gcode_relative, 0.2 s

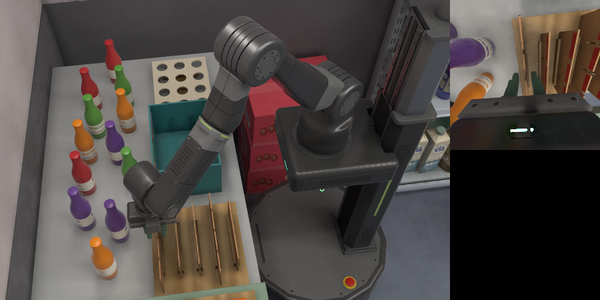R 544 239 92, 0 0 -100, -100 0 0, 26. Base. Camera 453 873 1238, -8 -60 -79, -99 14 0

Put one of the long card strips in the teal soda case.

G91 G1 X0.1 Y5.5 Z-17.7
